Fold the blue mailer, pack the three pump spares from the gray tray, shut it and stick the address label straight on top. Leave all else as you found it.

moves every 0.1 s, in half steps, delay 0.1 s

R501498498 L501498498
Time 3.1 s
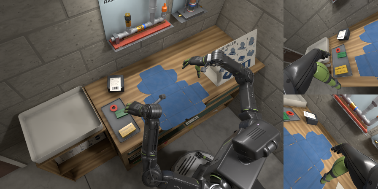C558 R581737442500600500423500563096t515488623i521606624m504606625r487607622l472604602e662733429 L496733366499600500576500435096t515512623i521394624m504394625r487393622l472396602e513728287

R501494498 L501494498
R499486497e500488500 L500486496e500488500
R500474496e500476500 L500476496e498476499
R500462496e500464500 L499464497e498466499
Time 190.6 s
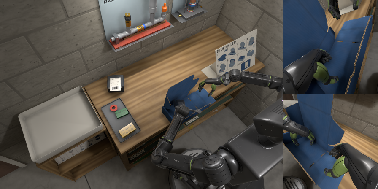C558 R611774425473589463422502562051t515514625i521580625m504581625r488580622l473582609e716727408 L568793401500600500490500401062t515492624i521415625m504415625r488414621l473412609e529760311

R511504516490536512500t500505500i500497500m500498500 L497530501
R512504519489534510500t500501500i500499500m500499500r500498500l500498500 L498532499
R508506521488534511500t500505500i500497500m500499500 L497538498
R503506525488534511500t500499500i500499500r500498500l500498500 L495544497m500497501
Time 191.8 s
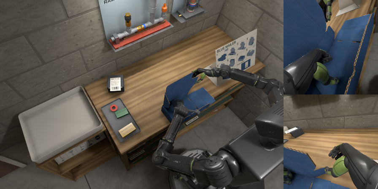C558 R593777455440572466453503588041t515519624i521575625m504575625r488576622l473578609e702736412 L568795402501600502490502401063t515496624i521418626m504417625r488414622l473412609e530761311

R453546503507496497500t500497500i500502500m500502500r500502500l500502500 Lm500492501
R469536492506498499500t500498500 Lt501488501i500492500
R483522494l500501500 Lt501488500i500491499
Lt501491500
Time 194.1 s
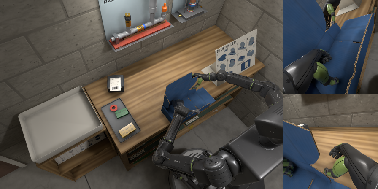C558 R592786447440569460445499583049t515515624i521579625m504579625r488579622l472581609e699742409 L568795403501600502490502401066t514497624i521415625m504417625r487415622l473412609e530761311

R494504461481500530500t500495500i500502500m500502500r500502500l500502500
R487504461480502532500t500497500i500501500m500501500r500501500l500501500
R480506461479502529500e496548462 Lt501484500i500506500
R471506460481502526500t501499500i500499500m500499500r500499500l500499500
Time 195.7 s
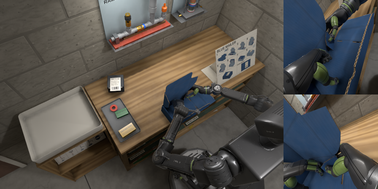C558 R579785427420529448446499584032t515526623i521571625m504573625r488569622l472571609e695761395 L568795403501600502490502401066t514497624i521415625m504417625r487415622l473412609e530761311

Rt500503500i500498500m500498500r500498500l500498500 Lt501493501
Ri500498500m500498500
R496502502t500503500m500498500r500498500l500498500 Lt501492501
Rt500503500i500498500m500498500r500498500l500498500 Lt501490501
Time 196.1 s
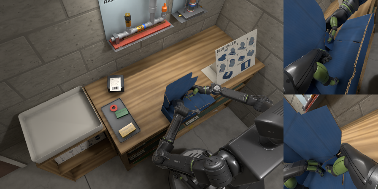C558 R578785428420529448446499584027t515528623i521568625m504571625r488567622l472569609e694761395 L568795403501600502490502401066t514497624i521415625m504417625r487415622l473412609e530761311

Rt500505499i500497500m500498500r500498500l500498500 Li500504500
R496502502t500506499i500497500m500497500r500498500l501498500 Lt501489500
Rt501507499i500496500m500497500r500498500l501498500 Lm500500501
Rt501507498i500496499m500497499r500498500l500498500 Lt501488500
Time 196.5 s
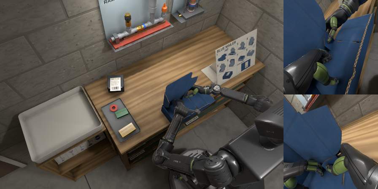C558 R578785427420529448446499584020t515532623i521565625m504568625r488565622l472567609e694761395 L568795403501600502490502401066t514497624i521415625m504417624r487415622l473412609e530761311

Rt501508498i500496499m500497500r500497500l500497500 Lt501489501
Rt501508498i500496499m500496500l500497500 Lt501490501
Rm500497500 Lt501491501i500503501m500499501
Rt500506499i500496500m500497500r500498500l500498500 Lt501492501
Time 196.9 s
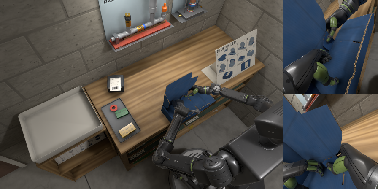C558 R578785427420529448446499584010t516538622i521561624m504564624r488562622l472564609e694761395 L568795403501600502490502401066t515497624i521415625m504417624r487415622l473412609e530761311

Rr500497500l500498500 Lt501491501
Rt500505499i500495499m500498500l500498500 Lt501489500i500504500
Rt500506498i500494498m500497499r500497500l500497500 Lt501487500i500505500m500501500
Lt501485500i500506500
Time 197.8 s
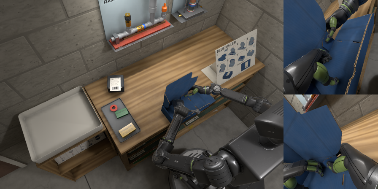C558 R578785428420529448446499584005t516540622i521560624m504560624r488558622l472559609e693764392 L568795403501600502490502401066t514497624i521415625m504417625r487415622l473412609e530761311

Re474532462
Rt501508497e471532460 Lt501491501
Ri500494499e474526467 Lt501492501
Lm500499501
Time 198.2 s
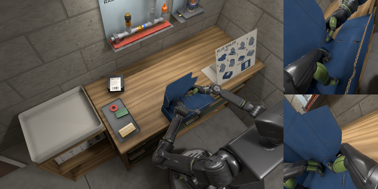C558 R578785428419529449446499584005t516540623i520559624m504559624r488557622l472558609e688771384 L568795403501600502490502401066t515497624i521415625m504417624r487414622l473412609e530761311

hold
Ri500493498
R496502500t501509497m500498500l500499500 Lt501491501m500499501
Lt501490501
R499502502t500504499i500497499m500499500r500499500
R502502501t500501500i499500500m500500499r500499500l500501500 Lm500500501
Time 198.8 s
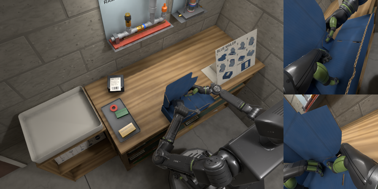C558 R578785428419529449446499584005t516540623i521559625m504559625r488557622l472557609e686772382 L568795403501600501490502401066t514497624i521415625m504417624r487415622l473412609e530761311

R512502503t500498500i500502500m500502500r500502500l500503500 Lt501489500i500504500
R526502507l500502500 Lt501488500
R541500517499500497500l500501500
R550500529502500494500 Lt501489501
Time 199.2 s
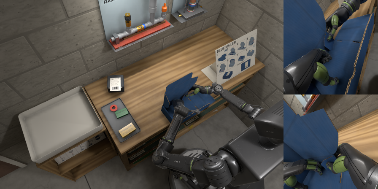C558 R582785428419529449446499584012t516537623i521564626m504563626r487562623l472561610e688772382 L568795403501600502489502401066t515497624i521415625m504417625r488415622l473412609e530761311

R557494529504498490500t500485501i500510499m500511499r500509499l501517499 L494544491497498501500t501491501i500503501m500500501
R563484521506498487500t499480501i500513499m500514499r500518498l500518500 Lt501493501
R570470502504498486500t499484501i499511498m500512499r501510499l500510500 Li500502501m500499501
R571460481502496485500t499490501i500507500m500507500r500509500l500508500 Li500502500
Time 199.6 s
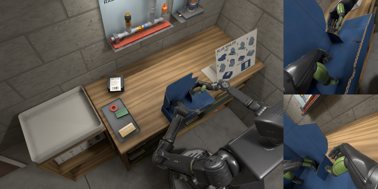C558 R597782432423538449445501584041t515521624i521576625m504576625r488576622l472576610e701766384 L568795403500600502490502401066t514497624i521416626m504417625r488415622l473412609e530761311

R570456464501496484500t500490500i500507500m500507500r500508500l500510500 Lt501490501i500503500m500499500
R570458452502496485500t500497500i500501501m500502500r500505500l501505500 Lt501489500
R562468440503496488500t500494500i500504500m500504500r500506500l500506499
R553478427504498490500
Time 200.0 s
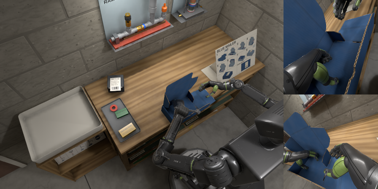C558 R612774423428547448444504582052t515514624i521581625m504581625r488581622l473583610e716758382 L568795403500600502490502401066t514497624i521415625m504417625r488415622l473412609e530761311

R549488419504498493500
R546494416503498495500i500501500l500501500 Lt501491501i500503500
R542506418 Lt501492501i500502500
R536520424496500502500 Lt501493501
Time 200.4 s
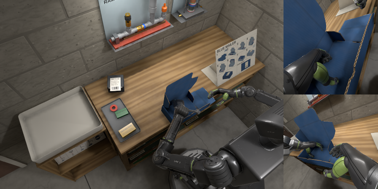C558 R623772405431552449443505582058t515511624i521584625m504583625r488584622l472586609e733746372 L568795403501600502490502401066t514497624i521415625m504417625r488414622l473412609e530761311

R526540441492500509500
R511560464490502512500 Lt501492501
R498562485491504511500 Lt501491501i500503501
R490548496493502507500
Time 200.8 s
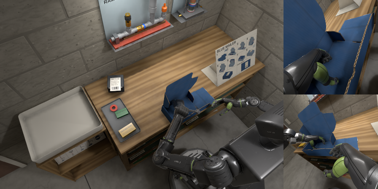C558 R628781394427544448444505583058t515510624i521584625m504583625r488584622l472586609e737747356 L568795403500600501490502401066t514497624i521415625m504417624r488415622l473412609e530761312

R492528502495500504500 Lt501490500i500504500
Lt501488500i500504500m500501500
R496502502 Lt501486500i500505500
Lt501487500
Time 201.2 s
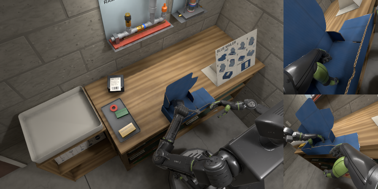C558 R627786394425540448445506583058t515510624i521584625m504583625r488584622l472586609e733753352 L568795403501600502490502401066t514497624i521415625m504417625r488415622l473412609e530761311

Lt501489501i500504501m500500501
R494500506 Lt501491501i500503501
R490500515 Li500502500
R482500529 Li500502500
R472500541501498498500t500499500m500501500l500501500 Lt501489501i500504500
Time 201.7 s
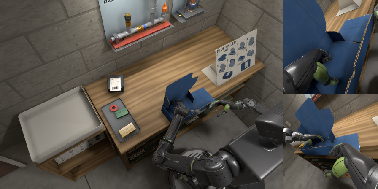C558 R626786396425540447445506583058t515510624i521584625m504583625r488584622l472586609e732754353 L568795403501600502490502401066t514497624i521415625m504417625r488415622l473412609e530761311

R458500544504498498500
R448500541506498499500m500502500
R442500527507498500500 Lt501488500
R436500512508498498500t500501500i500498500m501500500r500499500l500498500 Lt501486500i500505500m500501500
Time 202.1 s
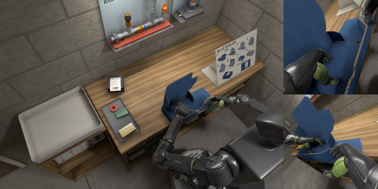C558 R617786404426542447443504582058t515510624i521582625m504584625r488584622l472587609e727758363 L568795403500600502490502401065t514497624i521416625m504417625r487415622l473412609e530761311

R437500498507498500500t500504500i500499500r500498500l500497500
R445498489504498500500t501509499i500497500m500497500r500494500l500495500
R457500485503498499500t501513499i500495500m500496500r500494500l500494500 Lt501488500i500504500
R466500486t501514499i500493500m500495500r500494500l500494500 Lt501489500m500500501
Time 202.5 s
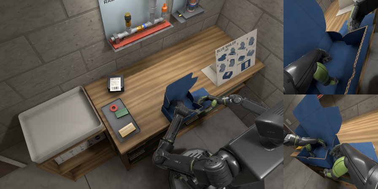C558 R606786403427545448442500581051t515515624i520579625m504582625r488581622l473583609e719763368 L568795403501600502490502401066t514497624i521416625m504417625r487415622l473412609e530761311

R475502487500498500500t500509499i500494500m500495500r500494500l500494500 Lt501490500i500503500
R480502490499498502500t500503500m500496500r500495500l500495500 Lt501491500
R482502491499500502500i501497500m500495500r500494500l500495500 Lt501492500i500502500m500499500
R485502490501500503500t499500500i501497500m500496500r500495500l500495500 Lt501493501
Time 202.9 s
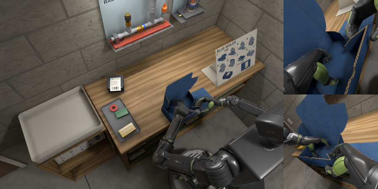C558 R601786400427544447441499581034t516526623i520573625m504576625r488574622l473575609e716765368 L568795403500600502490502401066t514497624i521415625m504417625r487415622l473412609e530761311

R488502493t500502500i500497500m500496500r500495500l500495500
R490502494502500501500i500497500m500497500l500496500 Lm500499501
R490502494502500501500t500503500i500497500r500497500l500497500
R491504492502500501500i500497500m500497500r500497500l500497500 Lt501491501m500500501
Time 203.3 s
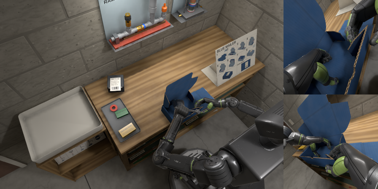C558 R599786398427544448441497581029t516527623i521570625m504572625r488568622l473570609e715767367 L568795403500600502490502401066t514497624i521415625m504417624r487415622l473412609e530761312

R493502496t500503500i500497500 Lt501490501i500503501
Rt500504500i500496500m500497500r500498500l500498500
Rt500505499i500495499m500497499r500498500l500498500
Rt500505499i500495499m500497500r500497500l500497500 Lt501488500i500504500
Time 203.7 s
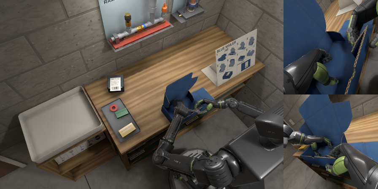C558 R599786397426544448441496581022t516531623i521567625m504569625r488565622l473567609e714767366 L568795403501600502490502401065t514497624i521416625m504417625r487415622l473412609e530761312

Rt500506499i500495499m500497500 Lt501486500i500505500m500501500
R496502502t500506499i500495499m500497500r500497500l500497500
Rt500506498i500494499m500496499
Rt501506498i500494499m500496499r500497500l500497500 Lt501488500i500504500
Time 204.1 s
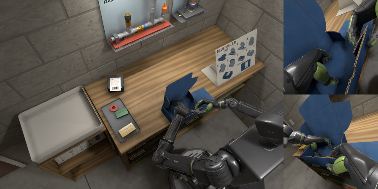C558 R598786397426544448441497581012t516537622i521563624m504565625r488562622l473564609e714767366 L568795403501600502490502401066t514497624i521416625m504417625r487415622l473412609e530761311

Rt500503499i500496499 Lt501489500i500503500m500500501
Rt500504499r500498500 Lt501490501
Rm500499500l500498500 Lt501492500i500502500
Rt500505499i500497500r500499500 Lm500499500
Rm500499500r500499500 Lt501493500
Rt501506498i500496499m500499500 Lt501493501
R497500505t501507498i500495499m500498500r500498500l500499500 Lt501494501
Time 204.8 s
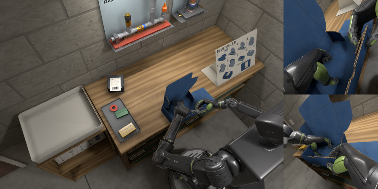C558 R599786397426544448441496581007t516538622i521560625m504561624r488558622l473560609e714767366 L568795403501600502490502401066t514496624i521415625m504416624r487414622l473412609e530761311

R499500509t501508498 Li500502501m500499501
R503498514498500499500t500505498i500497499r500499500
R512498526498502496500t500502499i500499499m500501500r500501500 Lt501492501m500500501
R526498538498502496500t499501499i500501500l500501500 Lt501490501i500503500
R543498541498502496500t499501499i500504500m500504500r500504500l500503500 Lt501489501i500504500
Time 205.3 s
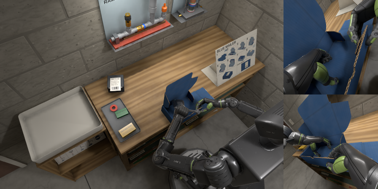C558 R600786398427544448441498581008t516535623i521558624m504559624r488557622l473559609e715766367 L568795403501600502490502401066t514496624i521415626m504417625r487414622l473412609e530761311

R558498539498506496500t499504499i500502500m500502500r500502500l500502500 Lt501487500i500505500m500501500
R571502526500512500500t499503499i500503500m500503500r500503500l500503500
R578506507504518505500t500495500i500507501m500507501r500510500l500509500
R581510492506526509500t500478501i500520501m500518501r500523500l500523500e543484395
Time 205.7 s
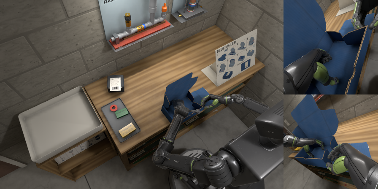C558 R612786405425545451445499584011t516536623i521561624m504562624r488560622l473562609e723760366 L568795403501600502490502401066t514497624i521416625m504417625r487415622l473412609e530761311

R580514486509532513500t500489501i500507501m500506501r500509500l500509500 Lt501489500i500504500
R575530486511534512500t499482501i500514500m500513500r500511500l500514500 Lt501490501i500503500m500500501
R567546488512532510500t499494500i500503499m500503500r500502499l500503499 Lt501491501i500502500
R552566493514528509500t500488500i500511499m500511500r500510499l499510500 Lt501492500m500499500
